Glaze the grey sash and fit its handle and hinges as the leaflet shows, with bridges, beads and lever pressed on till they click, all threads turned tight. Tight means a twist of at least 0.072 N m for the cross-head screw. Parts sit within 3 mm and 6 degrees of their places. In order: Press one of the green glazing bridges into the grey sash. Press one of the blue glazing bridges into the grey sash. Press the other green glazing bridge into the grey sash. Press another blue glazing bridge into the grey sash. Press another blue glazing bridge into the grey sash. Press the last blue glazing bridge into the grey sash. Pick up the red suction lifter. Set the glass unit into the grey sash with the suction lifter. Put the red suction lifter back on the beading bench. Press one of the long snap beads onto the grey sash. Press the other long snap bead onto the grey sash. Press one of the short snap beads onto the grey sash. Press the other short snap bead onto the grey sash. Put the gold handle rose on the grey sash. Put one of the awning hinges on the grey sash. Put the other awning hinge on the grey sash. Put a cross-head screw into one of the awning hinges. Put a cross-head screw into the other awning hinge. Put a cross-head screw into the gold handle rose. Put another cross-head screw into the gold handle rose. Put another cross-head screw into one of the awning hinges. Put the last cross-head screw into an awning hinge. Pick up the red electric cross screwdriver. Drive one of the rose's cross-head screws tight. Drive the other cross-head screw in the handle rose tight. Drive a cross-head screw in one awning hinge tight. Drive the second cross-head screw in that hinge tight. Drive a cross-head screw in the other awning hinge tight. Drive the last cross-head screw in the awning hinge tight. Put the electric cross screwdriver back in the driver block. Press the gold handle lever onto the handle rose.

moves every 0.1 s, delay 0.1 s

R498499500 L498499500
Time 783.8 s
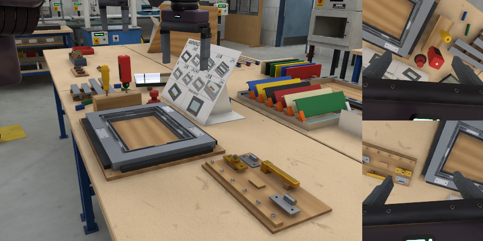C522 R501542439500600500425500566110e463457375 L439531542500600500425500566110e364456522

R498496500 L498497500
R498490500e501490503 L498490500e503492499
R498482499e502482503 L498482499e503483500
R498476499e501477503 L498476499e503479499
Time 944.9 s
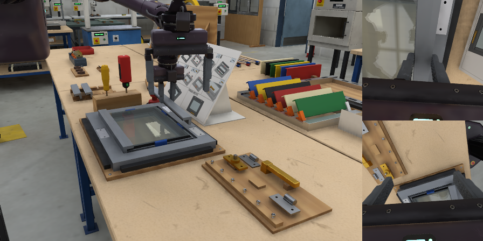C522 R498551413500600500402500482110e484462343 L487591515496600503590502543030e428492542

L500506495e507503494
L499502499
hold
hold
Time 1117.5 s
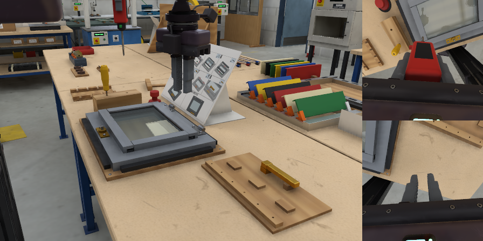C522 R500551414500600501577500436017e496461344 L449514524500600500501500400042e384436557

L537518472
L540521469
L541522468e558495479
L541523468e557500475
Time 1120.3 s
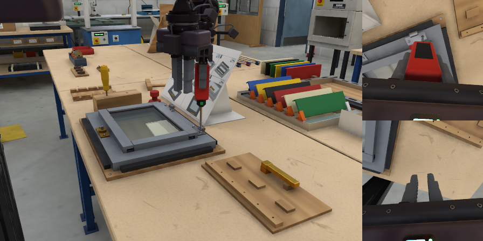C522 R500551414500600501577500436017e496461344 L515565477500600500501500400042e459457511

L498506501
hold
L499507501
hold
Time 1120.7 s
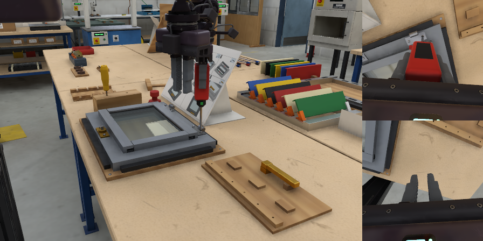C522 R500551414500600501577500436017e496461344 L515565477500600500501500400042e459458511

hold
L498507501
hold
L498507501
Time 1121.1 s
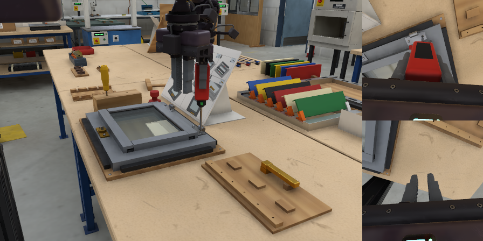C522 R500551414500600501577500436017e496461344 L515565477499600500501500400042e459458510

L498508501
hold
hold
hold
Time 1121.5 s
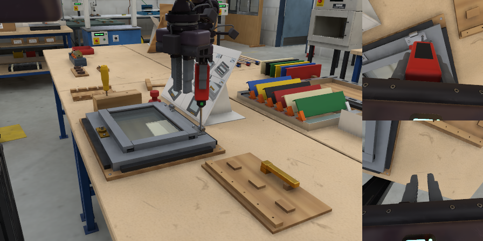C522 R500551414500600501577500436017e496461344 L515565477500600500501500400042e459458511

hold
hold
hold
L498507501
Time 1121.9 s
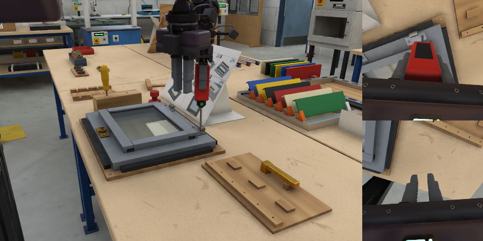C522 R500551414500600501577500436017e496461344 L515566477500600500501500400042e459458510

hold
hold
hold
hold
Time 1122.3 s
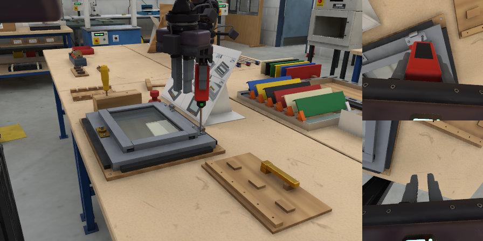C522 R500551414500600501577500436017e496461344 L515566477500600500501500400042e459458511

hold
hold
hold
hold
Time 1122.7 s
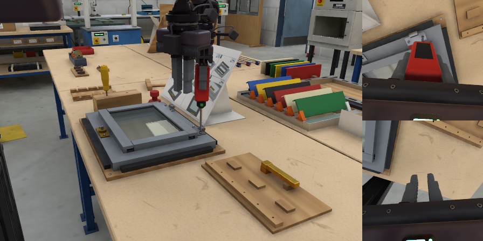C522 R500551414500600501577500436017e496461344 L515566477499600500501500400042e459458511

hold
hold
hold
hold
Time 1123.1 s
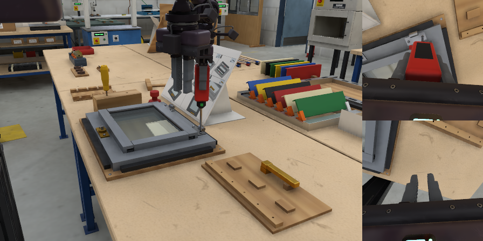C522 R500551414500600501577500436017e496461344 L515566477500600500502500400042e459459511

hold
hold
hold
hold
hold
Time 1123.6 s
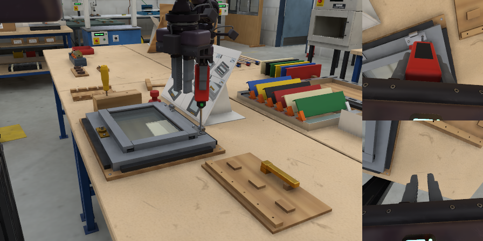C522 R500551414500600501577500436017e496461344 L515566477500600500503500400042e459459511

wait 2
L498502501500499499500
L498500501500497499500
L498497501500497500500
L499494501
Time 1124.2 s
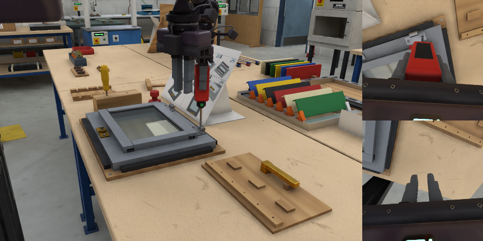C522 R500551414500600501577500436017e496461344 L515566477500600500506500400042e459459511

L498488500
L497482501
L494481506500501500500
L492483512
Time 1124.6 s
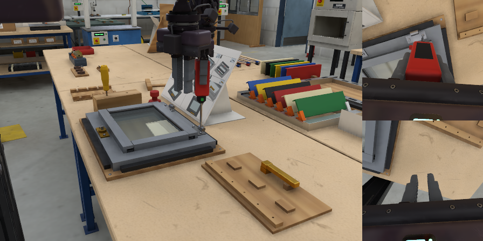C522 R500551414500600501577500436017e496461344 L515561477500600500506500400042e458456512

L489491521500502500500
L487499526
L489506521500501500500
L493509512500501500500
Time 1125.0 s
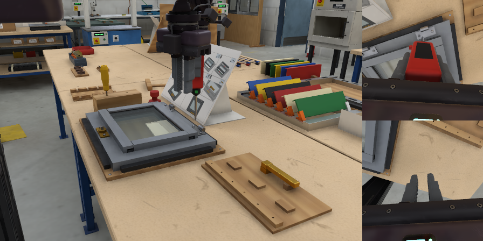C522 R500551414500600501577500436017e496461344 L511559486500600500504500400042e454452520

L496506504
hold
L498498500
hold
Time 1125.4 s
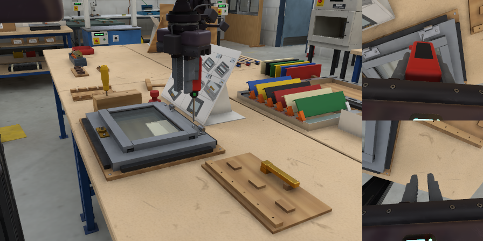C522 R500551414500600501577501436017e496461343 L510561488500600500503500400042e454453522

hold
L498502502
L498505501499500499500
L498505500
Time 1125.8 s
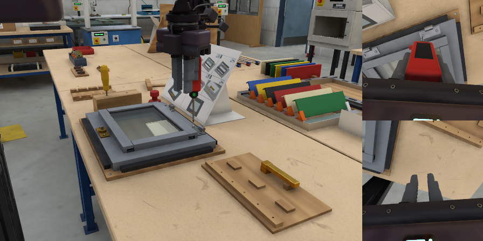C522 R500551414500600501577500436017e496461344 L509562489500600500503500400042e454454522

L498504501
L498504501
L498503500
L498503500
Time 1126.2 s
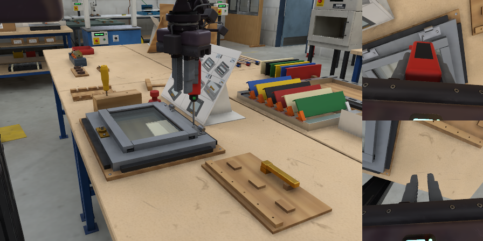C522 R500551414500600501577500436017e496461344 L509565489500600500503500400042e454455523

L498503501
L498505501
L499506501
hold
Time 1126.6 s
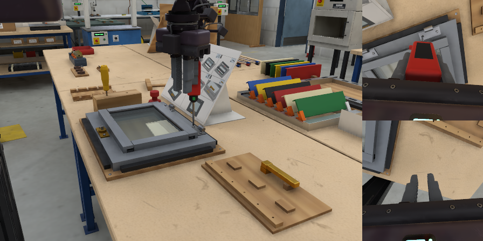C522 R500551414500600501577500436017e496461344 L509565488500600499503499400042e454456522

L498507501
hold
L498507501
hold
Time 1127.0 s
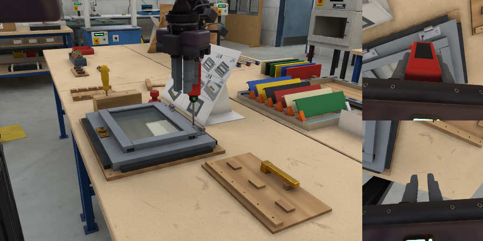C522 R500551414500600501577500436017e496461344 L509565488500600500503500400042e454456522

hold
L498507501
hold
L498508501
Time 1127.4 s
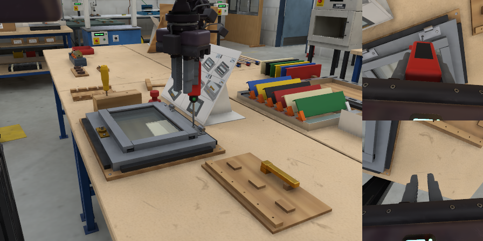C522 R500551414500600501577500436017e496461344 L510565488500600499503499400042e454456522

hold
hold
hold
hold
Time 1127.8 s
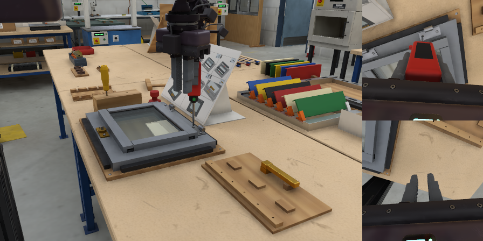C522 R500551414500600501577500436017e496461344 L510566488500600500503500400042e454456522

hold
hold
hold
hold
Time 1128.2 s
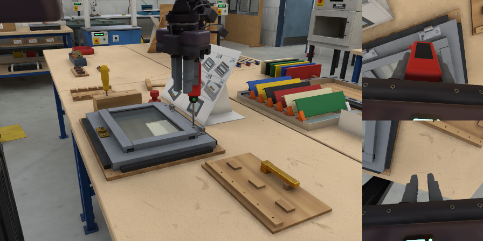C522 R500551414500600501577500436017e496461344 L510566488500600499503499400042e454457522

hold
hold
hold
hold
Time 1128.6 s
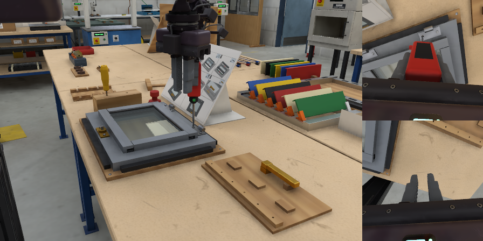C522 R500551414500600501577500436017e496461344 L510566488500600499503499400042e454457522

hold
hold
hold
hold
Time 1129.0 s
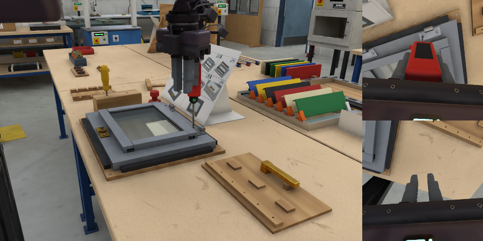C522 R500551414500600501577500436017e496461344 L510566488500600499504499400042e454457522

hold
hold
hold
hold
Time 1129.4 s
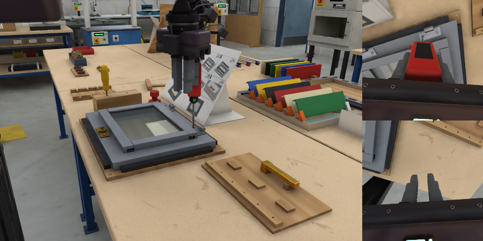C522 R500551414500600501577500436017e496461344 L510566489500600499505499400042e454457522

L498502500500499499500e501499497
L498500500500497499500
L498497500500497499500
L498494501
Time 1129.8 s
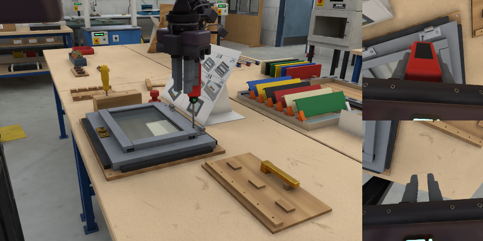C522 R500551414500600501577500436017e496461344 L509566488500600500508500400042e454456522

L498488501
L497482501
L495479505
L493480513
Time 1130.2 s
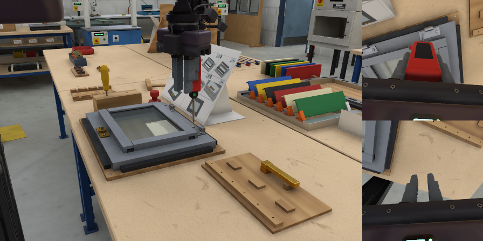C522 R500551414500600501577500436017e496461343 L509561489501600499509499400042e453453523

L487487524500501501500
L482493534
L478496544500501500500
L475498551e473502535
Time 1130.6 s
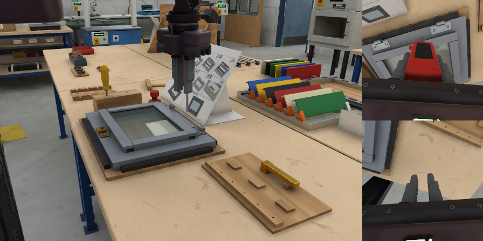C522 R500551414500600501577501436017e496461344 L503556501500600499508499400042e447449531

L474501553500501500500e470511537
L474504550500502500500e471513532
L478505542e475514525
L483505532e482514517
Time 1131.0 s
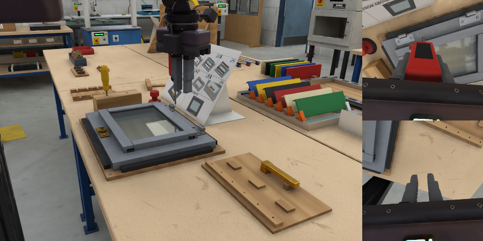C522 R500550414500600501577500436017e496461343 L493557524500600499506499400042e433451547

L489507520e490509509
L494508510
L497505504
hold
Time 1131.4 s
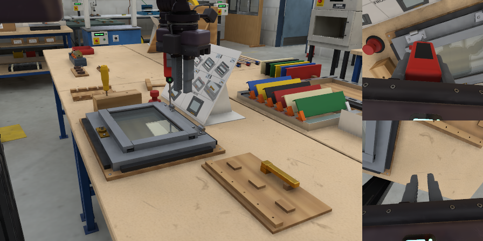C522 R500551414500600501577500436017e496461343 L489561532500600499506499400042e426455553

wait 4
L499499499
hold
L499498499
hold
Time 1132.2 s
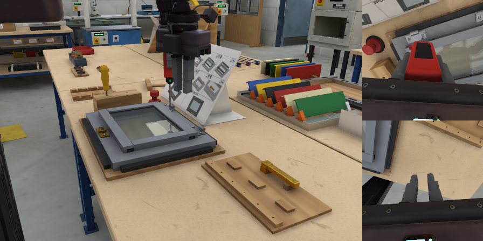C522 R500551414500600501577500436017e496461343 L489562531500600499506499400042e426455553

hold
L499502499
L499505499501500500500
L499505499
L499504499
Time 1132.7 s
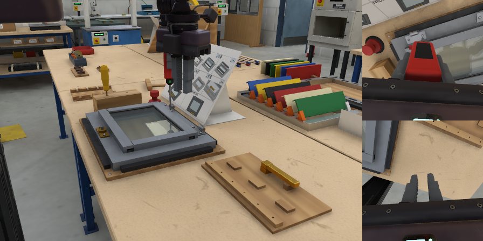C522 R500551414500600501577500436017e496461343 L489563531500600500506500400042e427456552

L499503500
L499503500
L498503500
L498504500
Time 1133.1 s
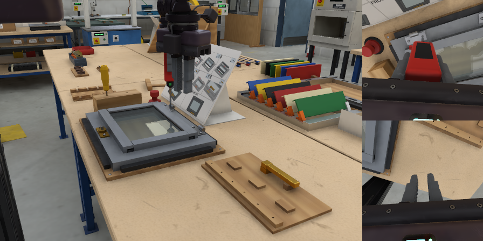C522 R500551414500600501577500436017e496461343 L489565531500600500506500400042e428457552

L498505500
L499506500
L499507501
hold
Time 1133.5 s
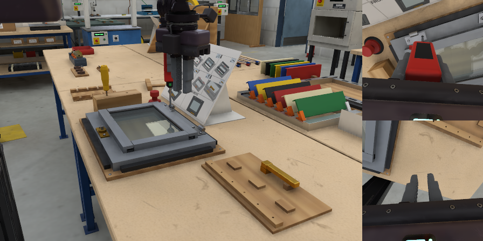C522 R500551414500600501577500436017e496461344 L489565531500600501506501400042e429457552

hold
hold
L498508500
hold
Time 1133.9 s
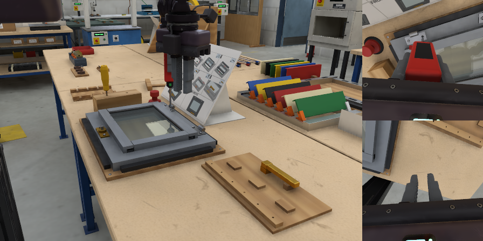C522 R500551414500600501577500436017e496461344 L489565531500600500506500400042e429458552

hold
hold
L498508501
hold
